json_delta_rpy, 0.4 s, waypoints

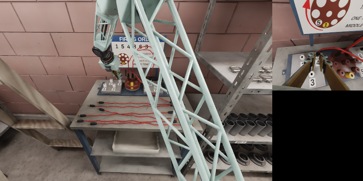R 954 158 106, 44 -26 -86, -49 -87 1, 15. Base. Head -12 37. Camera 64 192 612, 78 -17 -60, -21 -98 0

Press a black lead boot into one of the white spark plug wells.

{"arm": {"position": {"x": 0.0, "y": 0.0, "z": -22.2}, "rotation": {"roll": 0.0, "pitch": 0.3, "yaw": 0.0}, "grip": 0.00}, "base": {"forward": 0.0, "left": -0.1, "turn_left": 0.0}, "head": {"pan": -0.1, "tilt": 0.0}}
